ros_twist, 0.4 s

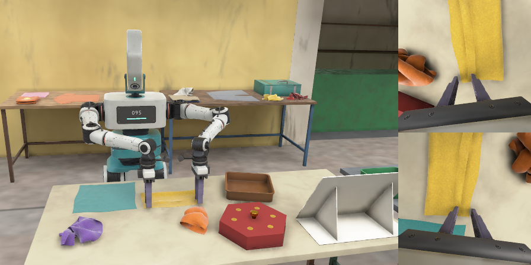R 566 19 819, 8 0 -100, 100 -1 8, 40. L 571 249 820, 9 0 -100, -100 1 -9, 40. Base. Camera 2008 -117 1606, -93 23 -30, 23 97 4

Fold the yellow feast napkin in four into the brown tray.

right_twist: {linear: {x: 0.065, y: -0.001, z: 0.015}, angular: {x: 0.02, y: -0.11, z: 0.00}}
right_gripper: {position: 0.040}
left_twist: {linear: {x: 0.064, y: 0.000, z: 0.012}, angular: {x: 0.00, y: -0.09, z: 0.00}}
left_gripper: {position: 0.040}
cmd_vel: {linear: {x: 0.000, y: 0.000}, angular: {z: 0.000}}
